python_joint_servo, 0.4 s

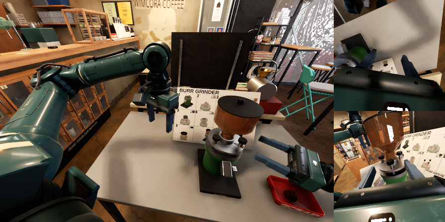R joints 75 62 -97 103 11 40 61, 464 -106 218, 18 98 1, 98 -18 0, 80. L joints 100 55 -79 121 105 -104 -124, 366 211 266, 0 1 -100, 21 98 1, 70. Torso joints 343. Base. Head 29 35. Camera 107 42 529, 72 39 -57, 48 -88 0
right.servo_j([1.302, 1.076, -1.688, 1.797, 0.199, 0.698, 1.064])
right.gripper.move(0.080)
left.servo_j([1.752, 0.959, -1.373, 2.105, 1.840, -1.817, -2.165])
left.gripper.move(0.070)
torso.move(0.343)
base.move(0.000, 0.000, 0.000)
head.move(0.501, 0.606)

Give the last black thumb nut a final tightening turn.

right.servo_j([1.305, 1.179, -1.696, 1.777, 0.165, 0.822, 1.092])
head.move(0.499, 0.605)
